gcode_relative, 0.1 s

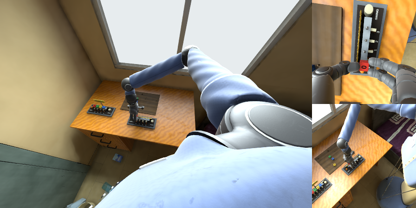R 629 -124 841, -1 2 -100, -79 61 2, 19, tips 0 -21 158, 15 20 160, -15 20 160. Base. Head -30 53. Camera 122 -43 1665, 52 -30 -80, -50 -87 0

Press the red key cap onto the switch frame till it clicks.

G91 G1 X-0.2 Y-0.2 Z-1.7 A-0.3 B-0.1 C0.3 S3.9
